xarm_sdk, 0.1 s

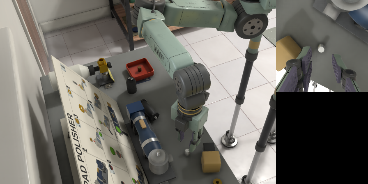R 518 383 77, 0 0 -100, 71 -71 0, 34. Camera 668 914 884, -3 -68 -74, -99 12 -7
arm.set_servo_cartesian([517.5, 383.0, 77.3, -180.0, 0.1, 44.9])
arm.set_gripper_position(239)

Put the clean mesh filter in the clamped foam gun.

arm.set_servo_cartesian([517.6, 383.0, 69.3, -180.0, 0.1, 44.9])
arm.set_gripper_position(183)
